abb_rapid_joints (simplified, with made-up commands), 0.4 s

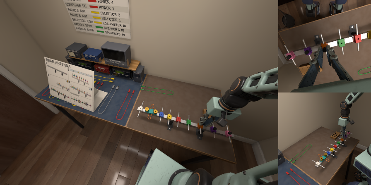R joints 8 8 9 134 -2 39 -13, 357 3 141, 0 0 -100, -26 97 0, 13. Torso joints 345. Head 33 52. Camera -17 176 675, 52 34 -78, 55 -84 0
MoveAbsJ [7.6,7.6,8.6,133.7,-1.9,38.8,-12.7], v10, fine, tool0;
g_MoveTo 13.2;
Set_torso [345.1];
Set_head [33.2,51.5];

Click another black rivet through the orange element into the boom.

MoveAbsJ [7.3,10.1,8.4,134.6,-2.7,35.4,-12.0], v50, fine, tool0;
g_MoveTo 0.0;
Set_head [33.1,51.5];
